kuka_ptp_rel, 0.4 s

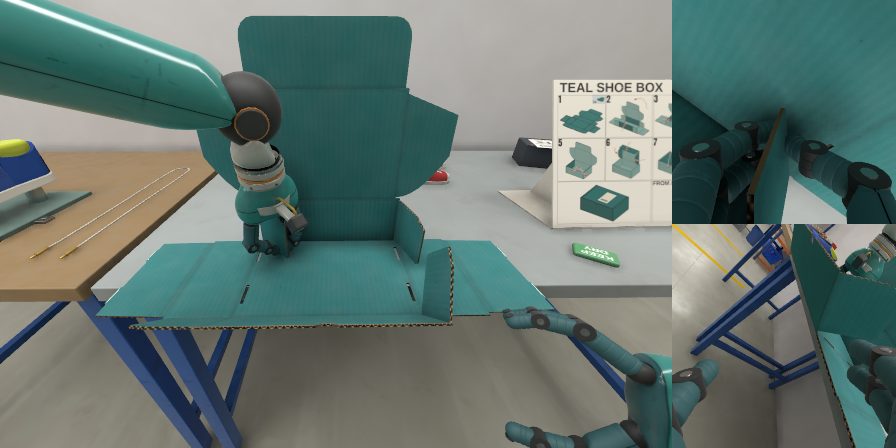R joints -5 35 -5 95 114 -58 -61, 345 -206 773, 40 89 -24, 59 -4 81, 104, tips 0 -62 146, 12 59 146, -12 59 147. L joints 80 37 -85 82 66 -66 19, 547 101 799, 27 3 -96, -62 77 -15, 0, tips 0 7 143, 12 -8 144, -12 -6 145. Torso joints 482. Base. Head 0 32. Camera 196 0 1060, 85 0 -52, 0 -100 0

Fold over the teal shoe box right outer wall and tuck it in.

R: PTP_REL {A1 2.86, A2 -8.55, A3 0.70, A4 -14.55, A5 6.27, A6 -6.04, A7 -10.51}
R: GRIP(92.5)
R: SET_thumb({thumb_x 0.0, thumb_y 8.7, thumb_z 0.1})
R: SET_index({index_x 0.0, index_y -4.1, index_z -0.1})
R: SET_middle({middle_x 0.0, middle_y -5.1, middle_z 0.0})
L: GRIP(0.4)
